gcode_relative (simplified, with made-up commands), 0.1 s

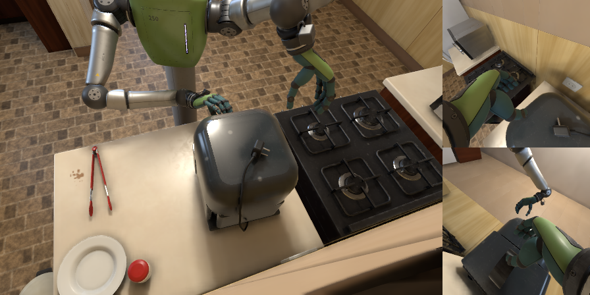R 380 244 147, 69 69 -22, -3 34 94, 55, tips 15 12 125, 21 82 125, 4 82 125, -12 82 122, -28 84 110. L 541 434 426, 39 -7 -92, 2 -100 8, 61, tips 15 -9 125, 21 -85 125, 4 -84 125, -13 -85 122, -28 -87 109. Camera 954 230 876, -52 1 -86, -8 100 6

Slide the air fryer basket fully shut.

T1 G91 G1 X0.0 Y0.0 Z0.0 A0.0 B0.0 C0.0 S54.7
T2 G91 G1 X0.0 Y0.0 Z0.0 A0.0 B0.0 C0.0 S60.8
